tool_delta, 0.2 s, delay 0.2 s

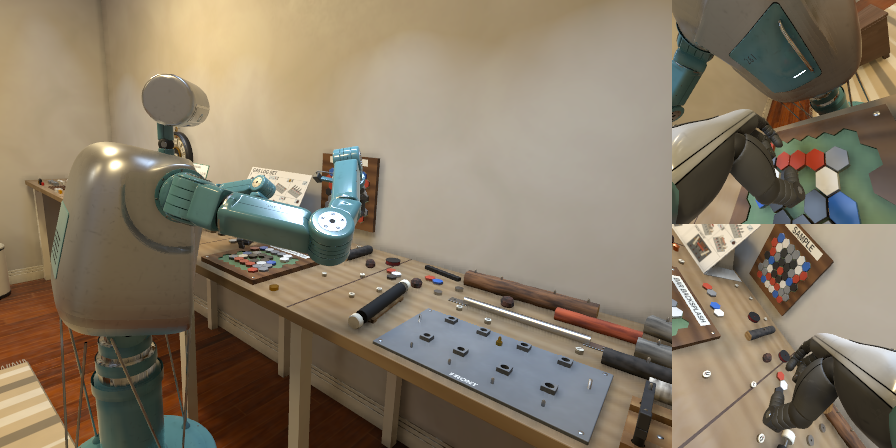R 65 257 1125, 2 100 4, 40 -4 91, 23, tips 17 21 106, 16 73 107, 6 44 74. L -282 385 1255, -3 100 -3, 14 4 99, 23, tips 17 -21 107, 17 -73 108, 7 -44 73. Base. Camera 446, 1 22 97, 100 -5 0

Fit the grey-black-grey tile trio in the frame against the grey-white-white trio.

R500500500500500500501t500500500i500500500m500500500 L544596487502494446499t500500500i500500500m500500501 B500500500
